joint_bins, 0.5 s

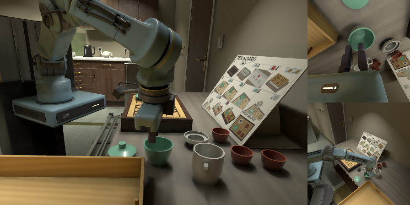R joints 30 60 25 57 -39 86 -50, 686 -195 911, -5 17 -98, -24 95 18, 16. Torso joints 508. Base. Camera 855 -548 1098, -42 86 -28, 89 45 3

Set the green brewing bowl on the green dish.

126 140 124 100 122 148 111 58 128 128 128 128
